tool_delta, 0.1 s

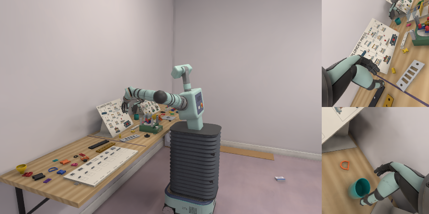R -267 585 2367, 0 100 0, -99 0 13, 74, tips 13 -4 104, 20 82 105, 5 82 105. L -279 436 1711, 0 100 0, 63 0 -78, 23, tips 12 -22 105, 20 -57 105, 6 -57 105. Base. Camera 687, 0 22 97, 100 -1 0

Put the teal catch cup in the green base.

R500499509500500500499t500500500i500500500m500500500 L500500500500500500499t500500500m500500500 B500500500
